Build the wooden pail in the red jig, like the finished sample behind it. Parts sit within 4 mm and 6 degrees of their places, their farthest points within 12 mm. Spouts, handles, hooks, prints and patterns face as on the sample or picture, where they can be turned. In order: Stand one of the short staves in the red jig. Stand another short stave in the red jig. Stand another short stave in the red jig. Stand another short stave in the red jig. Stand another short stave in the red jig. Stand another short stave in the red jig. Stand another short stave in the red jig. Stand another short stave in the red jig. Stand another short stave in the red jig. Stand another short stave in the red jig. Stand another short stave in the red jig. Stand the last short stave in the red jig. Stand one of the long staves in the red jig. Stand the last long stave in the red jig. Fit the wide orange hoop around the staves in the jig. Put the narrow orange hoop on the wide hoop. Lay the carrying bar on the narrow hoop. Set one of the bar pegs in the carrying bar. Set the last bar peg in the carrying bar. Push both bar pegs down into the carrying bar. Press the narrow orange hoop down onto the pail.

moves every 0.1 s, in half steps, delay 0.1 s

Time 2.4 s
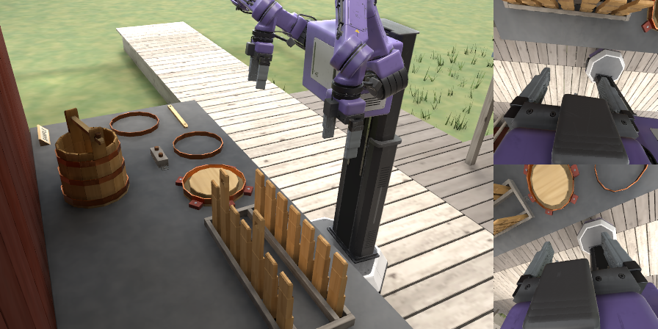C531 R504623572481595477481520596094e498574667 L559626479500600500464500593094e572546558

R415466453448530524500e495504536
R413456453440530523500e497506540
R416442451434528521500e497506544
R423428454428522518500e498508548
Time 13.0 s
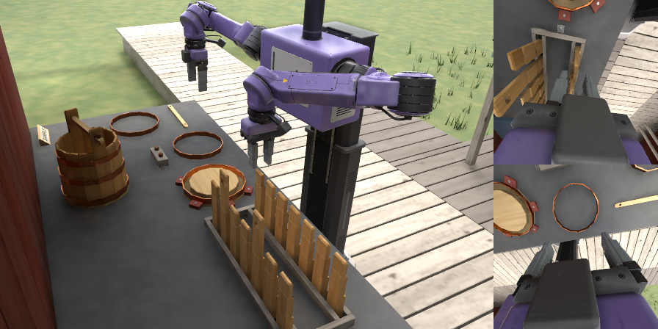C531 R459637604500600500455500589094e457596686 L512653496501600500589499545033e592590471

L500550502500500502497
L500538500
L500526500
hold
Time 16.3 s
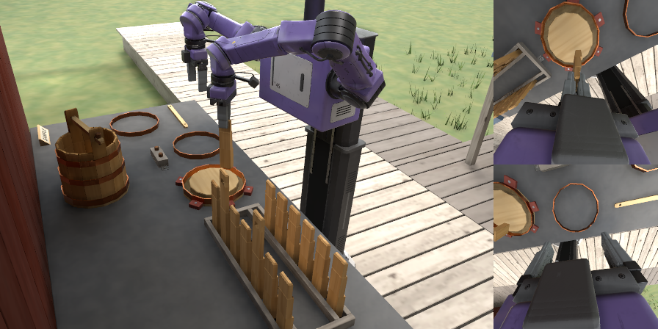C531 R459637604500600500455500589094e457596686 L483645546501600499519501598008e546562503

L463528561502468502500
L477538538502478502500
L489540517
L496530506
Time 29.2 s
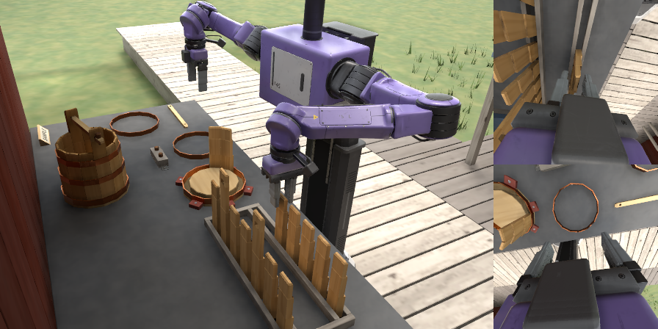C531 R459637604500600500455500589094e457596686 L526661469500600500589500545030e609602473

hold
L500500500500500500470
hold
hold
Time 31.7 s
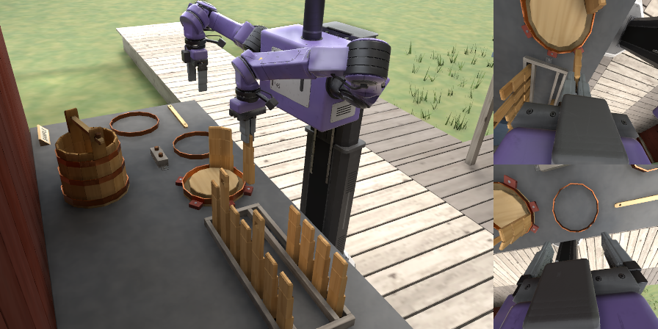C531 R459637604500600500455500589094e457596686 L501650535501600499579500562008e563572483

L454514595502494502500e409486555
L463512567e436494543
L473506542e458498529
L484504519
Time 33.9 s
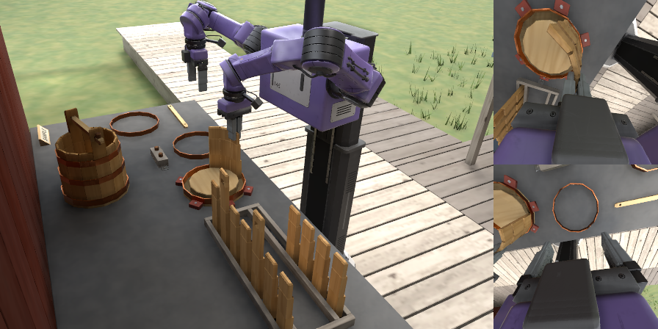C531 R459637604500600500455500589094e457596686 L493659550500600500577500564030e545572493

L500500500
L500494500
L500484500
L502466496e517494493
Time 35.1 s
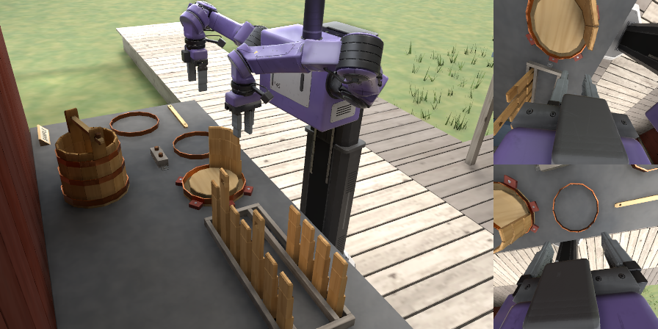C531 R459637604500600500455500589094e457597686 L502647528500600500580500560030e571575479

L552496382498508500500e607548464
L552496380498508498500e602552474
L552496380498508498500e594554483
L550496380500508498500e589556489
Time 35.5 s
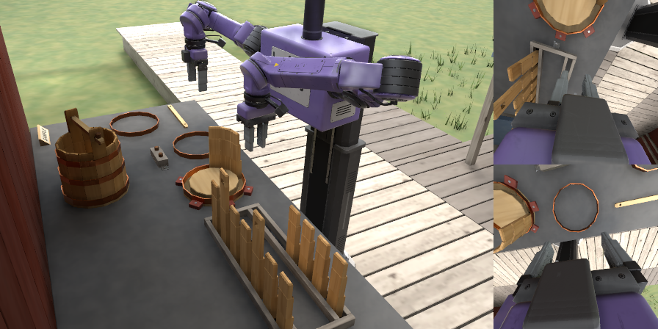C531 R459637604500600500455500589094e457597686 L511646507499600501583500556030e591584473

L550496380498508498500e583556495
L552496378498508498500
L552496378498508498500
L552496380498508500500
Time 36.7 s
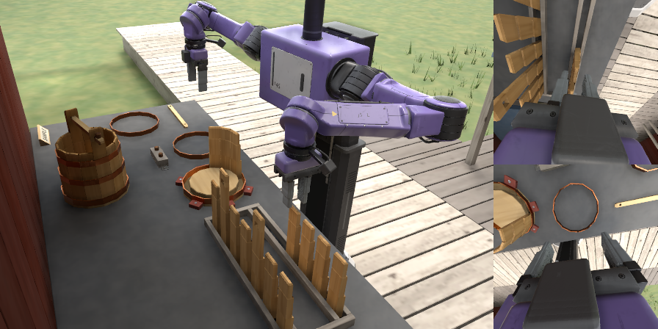C531 R459637603500600500455500589094e457597686 L532654456500600500589499546030e614604475

L500542500
L500528500
hold
L500504500500502500500
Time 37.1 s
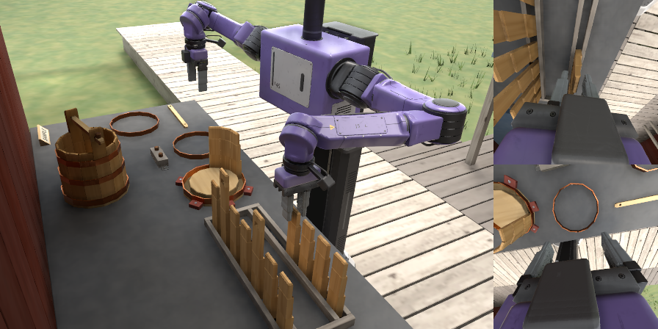C531 R459637604500600500455500589094e457597686 L532661456500600500589500546030e614605475

hold
hold
hold
L500498500500500500470
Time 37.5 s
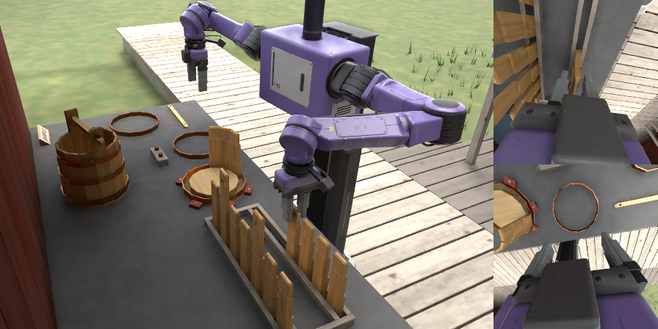C531 R459637604500600500455500589094e457597686 L532661456501600500589499545030e614605475

hold
hold
hold
L500494500
L500486500
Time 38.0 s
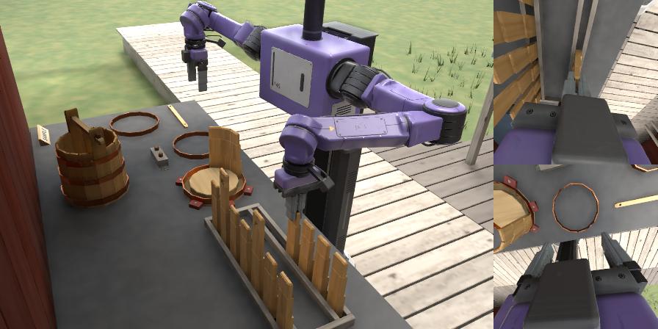C531 R459637604500600500455500589094e457597686 L532661456501600500589499545008e614605475

L500466502
L500440502
L495426508
L490426521
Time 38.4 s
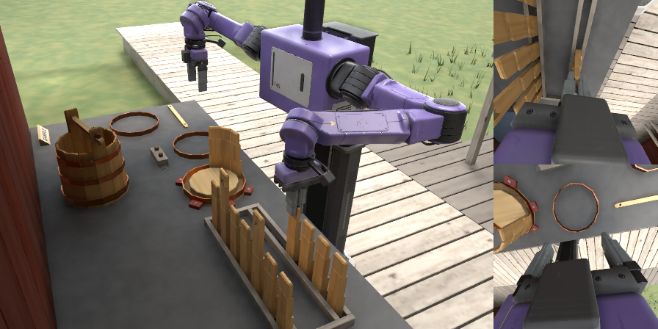C531 R459637603500600500455500589094e457597686 L532654456500600500589500545008e614604475

L482444545500504500500
L470468570500506500500
L461490591500508500500
L453504607502508500500e465472491
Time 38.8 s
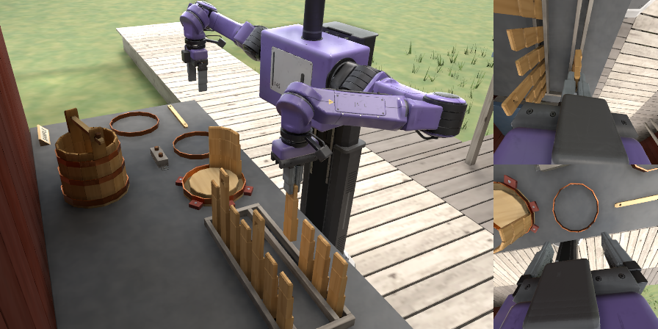C531 R459637603500600500455500589094e457597686 L529645465500600500590500543008e610599474

L451510612502510500500e455468490
L451512614502510500500e447466490
L451512616500510500500
L451512616500508502500
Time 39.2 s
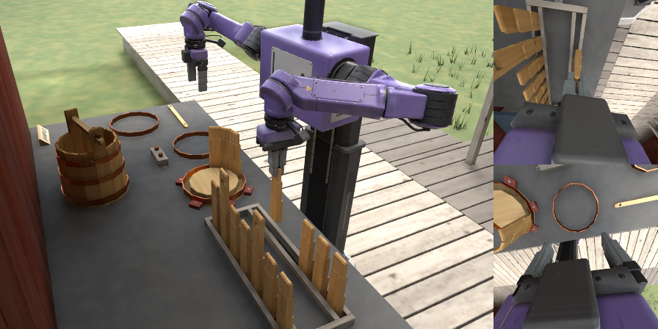C531 R459637603500600500455500589094e457596686 L519647487501600500593499537008e601592472

L451512616500508502500
L451512616502510502500
L450512618502510500500e401458510
L448512618502510500500e394464518
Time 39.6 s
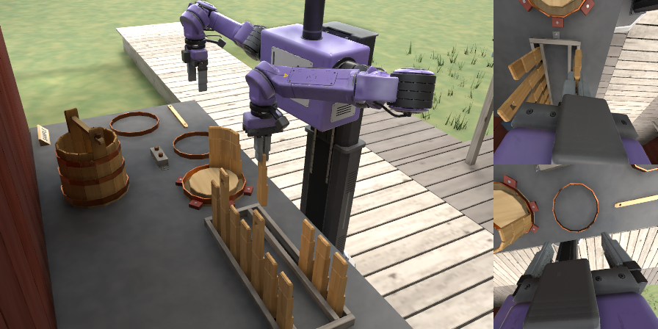C531 R459637604500600500455500589094e457596686 L510649508501600499595500531008e585583473

L448512618502510500500e392466525
L449512616502510502500e391468533
L455510611502508502500e399472538
L462512599502506502500e411480539
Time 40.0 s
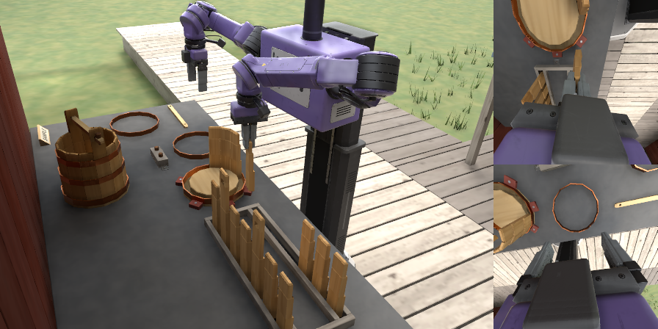C531 R459637604500600500455500589094e457596686 L502651527501600499596499526008e565577479

L474510578e431488535
L482508555
L489504531
hold
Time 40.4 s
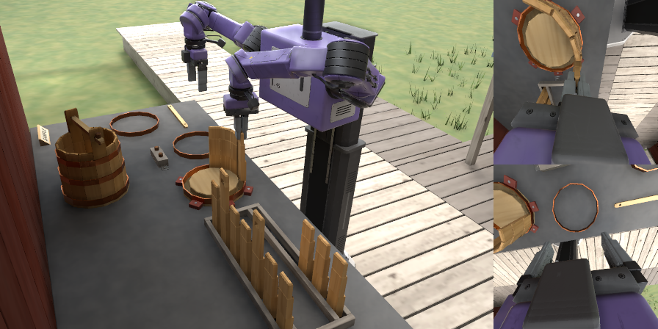C531 R459637604500600500455500589094e457596686 L498653540500600499597500524008e555575484

L500502504
hold
L500500500
hold
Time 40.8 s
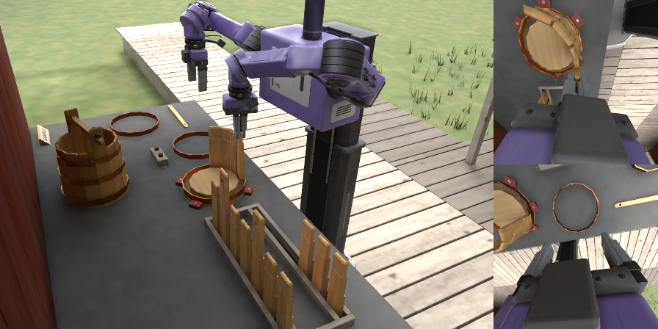C531 R459637604500600500455500589094e457596686 L497653541500600500597500524008e555575484

hold
L500506504
L498512506
L498522506
L500526502
L500528500
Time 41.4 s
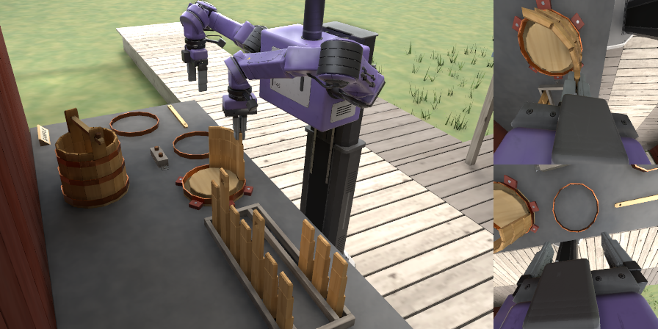C531 R459637604500600500455500589094e457596686 L497655542500600500597500524008e553576485

L500524500
L500514500
hold
hold
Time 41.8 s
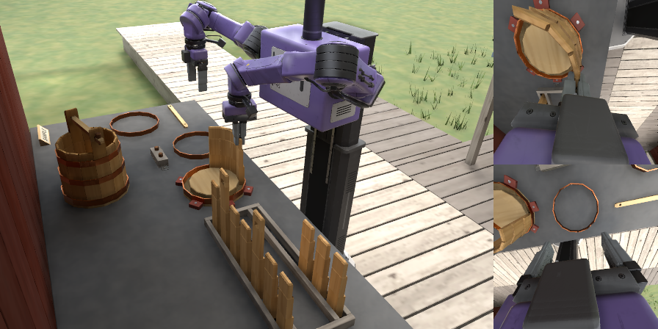C531 R459637604500600500455500589094e457596686 L497659542500600500597500524008e552577485

hold
L500500500500500500522
hold
hold
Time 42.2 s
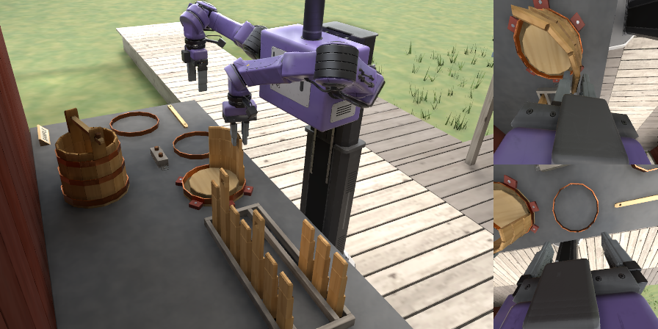C531 R459637604500600500455500589094e457596686 L497659542500600500597500524030e552577485

hold
L502494500
L502482500
L502464494e516490497
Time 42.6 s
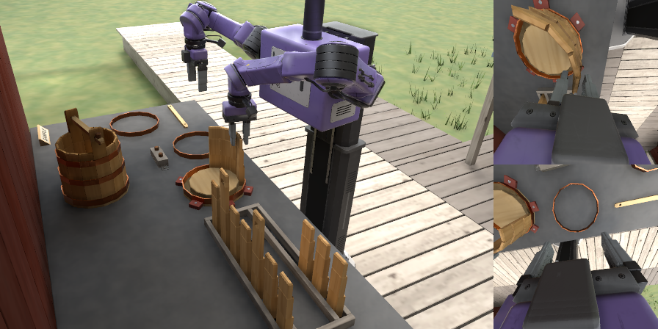C531 R459637604500600500455500589094e457596686 L497658542500600500597500524030e552576485

L505446486e529484494
L515442465500498500500e549488484
L527454438500496500500e572496472
L539472409500494500500e591514461
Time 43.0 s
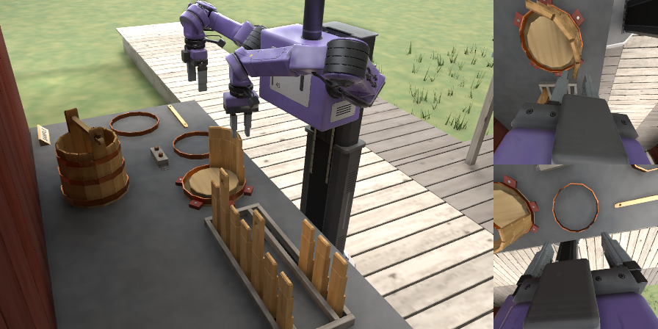C531 R459637604500600500455500589094e457597686 L499649537500600500597500525030e561574482

L547486389500492500500e606528456
L552494380500492498500e612538459
L554496378500492498500e613544467
L554496376498492498500e610546477
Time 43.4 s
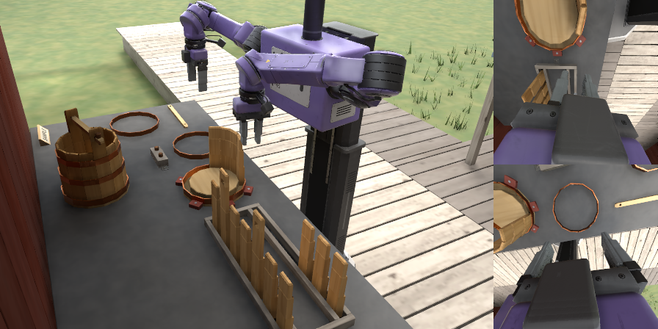C531 R459637603500600500455500589094e457597686 L508647516500600501595500530030e581581475

L554496376498492498500e606552484
L554496376498492498500
L554496376498492498500
L554494374498492500500
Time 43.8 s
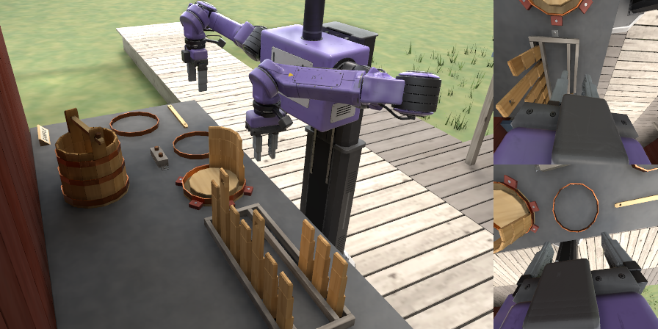C531 R459637604500600500455500589094e457597686 L517646493500600501594500534030e599590473

L554494376498492500500
L554496374498492498500
L554496376498492498500
L554496374498492498500
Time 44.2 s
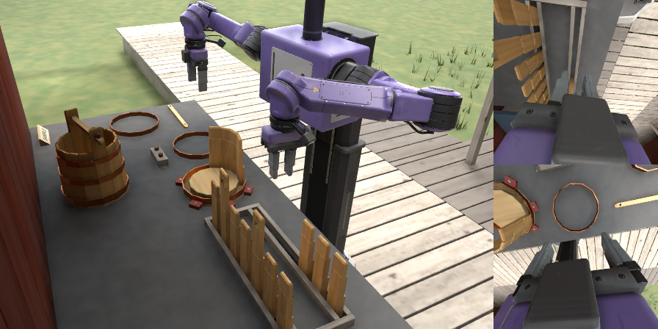C531 R459637604500600500455500589094e457597686 L527645471500600500592500539030e610599474

L554496374498492498500
L552502382500492498500
L545512393498492500500
L535530416498494500500
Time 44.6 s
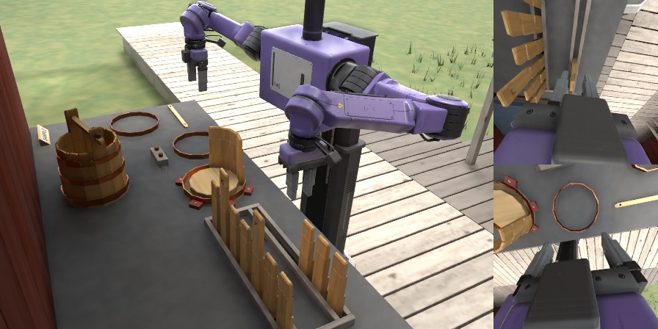C531 R459637604500600500455500589094e457597686 L536645450500600501590500543030e615604475

L523550444
L515564469498498498500
L507564487
L502554496
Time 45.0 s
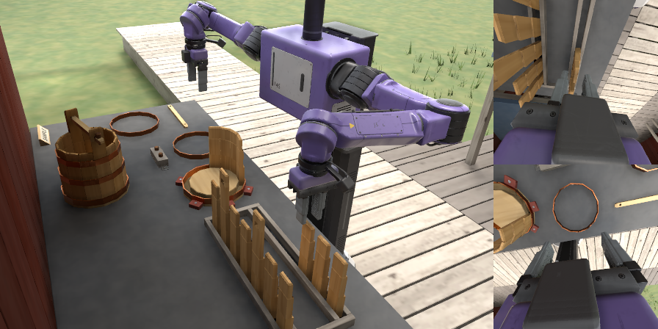C531 R459637603500600500455500589094e457597686 L539655442500600500589499545030e616606475

L500542500
L500528500
L500516500
hold
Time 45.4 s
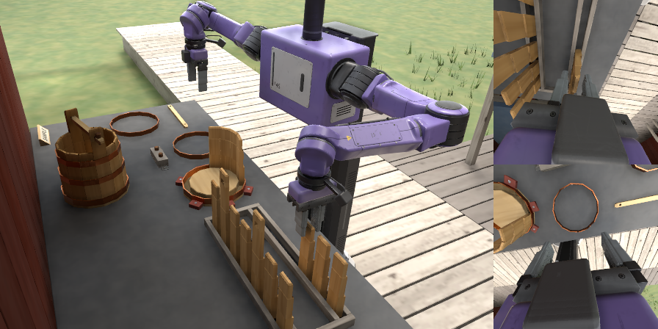C531 R459637604500600500455500589094e457597686 L539661442501600500589499545030e616607475

hold
hold
L500498500500500500470
hold
hold
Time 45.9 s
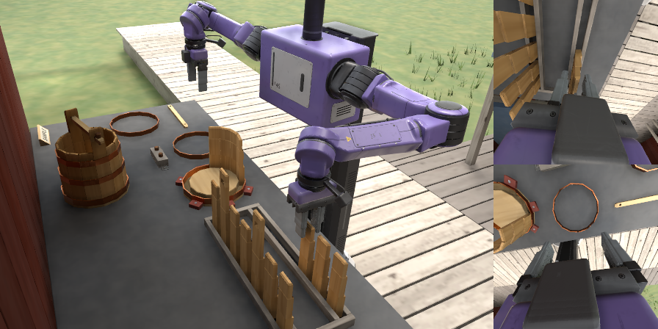C531 R459637604500600500455500589094e457597686 L539661442501600500589499545009e616607476

hold
L500498500
L500488500
L500474500
L500448502
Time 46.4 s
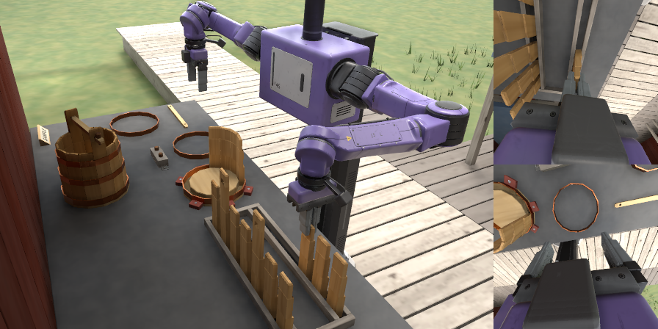C531 R459637603500600500455500589094e457597686 L539658442500600500589500545008e616607476

L498428506
L490422519500504500500
L483434537500508500500
L469462566500516500500
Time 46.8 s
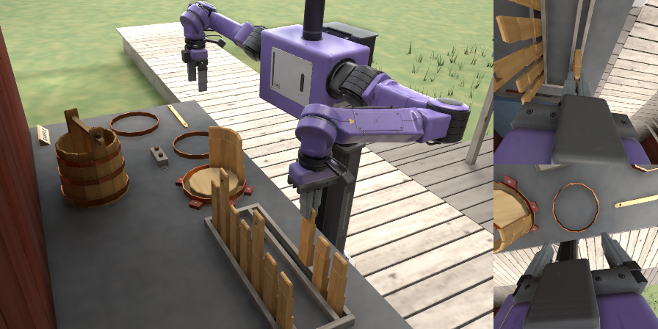C531 R459637604500600500455500589094e457597686 L537646446500600500591500542008e615604475

L457484589500522500500
L449502606500526500500e479486492
L447508616502526500500
L444512620502528500500
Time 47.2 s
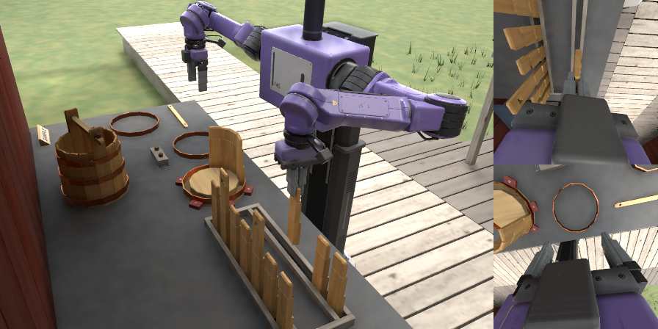C531 R459637604500600500455500589094e457597686 L530645463501600499596500530008e612601474

L444512620502528500500
L442512620502528500500
L442512622502528500500
L442512622502528502500e424458492
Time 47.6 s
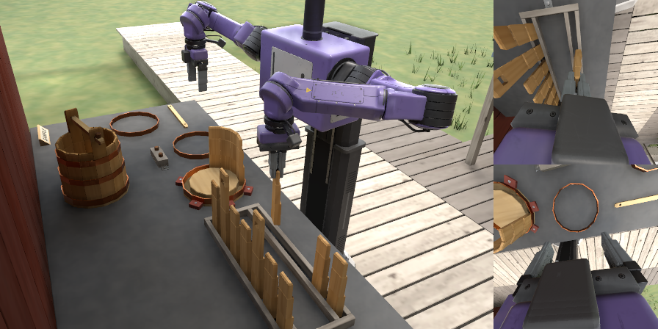C531 R459637604500600500455500589094e457597686 L519647484501600499599499512008e602593472

L444512622502528502500e416462495
L444512622502528502500e406462501
L444512620502528500500e397460508
L442512622502528500500e390462515
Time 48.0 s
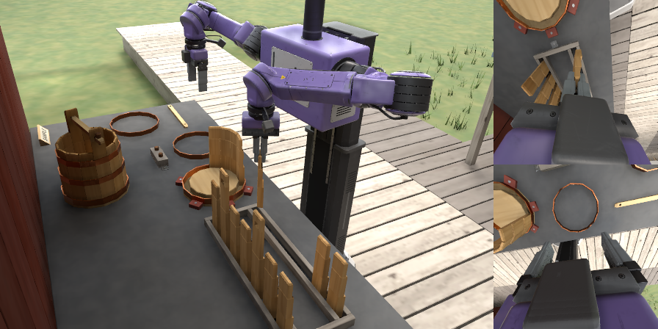C531 R459637603500600500455500589094e457596686 L508650509501600499600499493008e585586472

L442512620502528502500e388468523
L447512610502522502500e395474528
L454512593502514502500e407482529
L467510568e432490525
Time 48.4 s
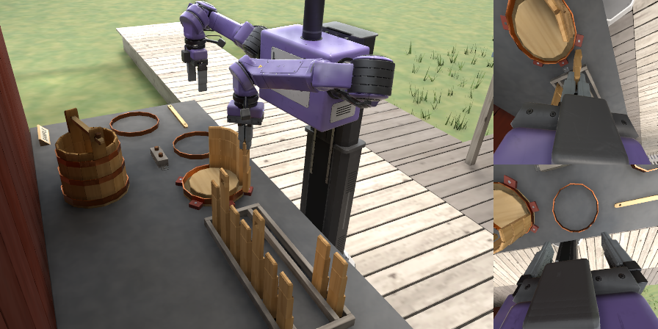C531 R459637604500600500455500589094e457596686 L500652526501600499598499481008e566580477

L476506544
L488504523
hold
hold
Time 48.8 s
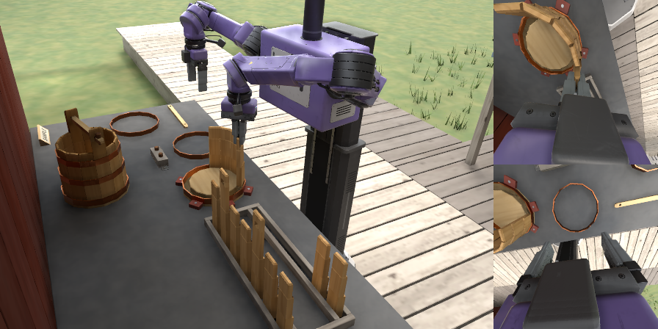C531 R459637604500600500455500589094e457597686 L497653532500600500598500480008e560579480

L500500500500502500500
hold
hold
L500504504
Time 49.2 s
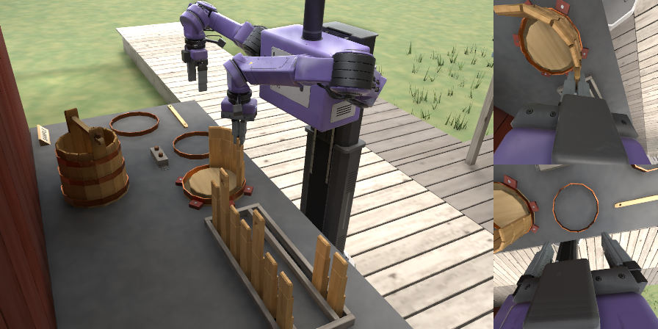C531 R459637604500600500455500589094e457597686 L497653532500600500598500479008e560579480

L499510508498500502500
L501520508
L502528504
L502528500
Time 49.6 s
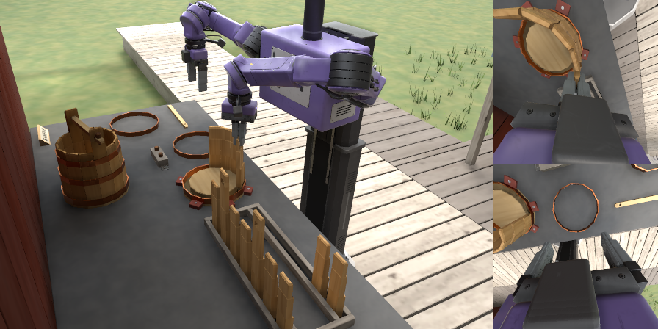C531 R459637604500600500455500589094e457597686 L497657533500600499598500479008e559580480

L500524500
L500516500
hold
hold
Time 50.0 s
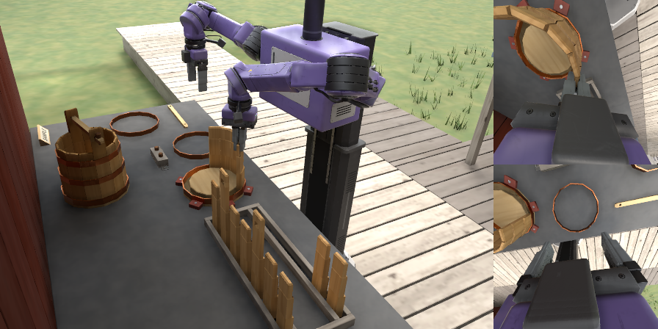C531 R459637604500600500455500589094e457597686 L497659533500600499598500479008e558581480

L500500500
hold
L500500500502500500522
hold
L500500500
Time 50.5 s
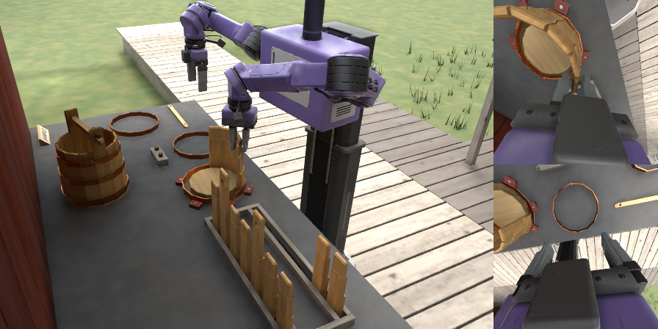C531 R459637604500600500455500589094e457597686 L497659533500600500598500479030e558581479

hold
L500498500
L500490500
L500476498500498500500
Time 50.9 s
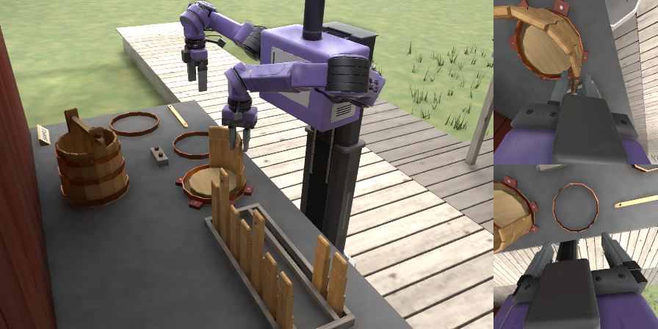C531 R459637604500600500455500589094e457597686 L497658533500600500598500479030e558581479

L497456492500496500500e514486501
L494442479500492500500e522482500
L488444455500484500500e528486496
L481458430500474500500e533492493
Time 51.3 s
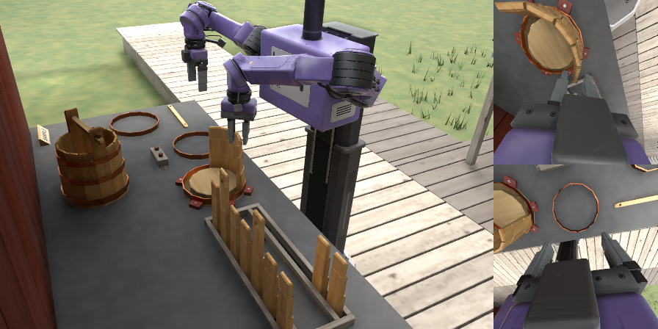C531 R459637604500600500455500589094e457596686 L496649528499600500599501486030e562578479

L476474404500464498500e533502489
L471486387500458498500e529508488
L468490377500456500500e523510490
L468490375498454500500e517508491
